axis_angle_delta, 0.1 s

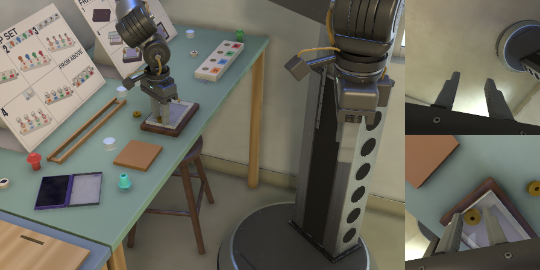R 365 -241 44, 0 0 -100, 14 -99 0, 33. L 382 419 351, 0 0 -100, -68 -74 0, 40. Base. Camera 866 804 781, -43 -70 -57, -84 54 -3

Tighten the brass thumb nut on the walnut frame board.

right position: 0.0 0.0 0.1; rotation: 0.00 0.00 1.00 21.3
left position: 0.0 0.0 0.0
base: 0.0 0.0 0.0
